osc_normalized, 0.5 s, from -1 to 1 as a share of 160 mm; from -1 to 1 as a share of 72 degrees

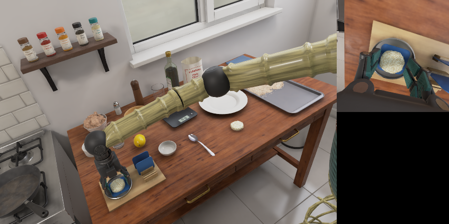R 849 188 899, 0 1 -100, -51 -86 0, 70. Base. Camera 292 495 1632, 48 -64 -60, -85 -49 -16

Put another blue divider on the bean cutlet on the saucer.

[-0.003, 0.000, 0.084, -0.003, -0.007, 0.000, -0.41, 0.000, 0.000, 0.000]
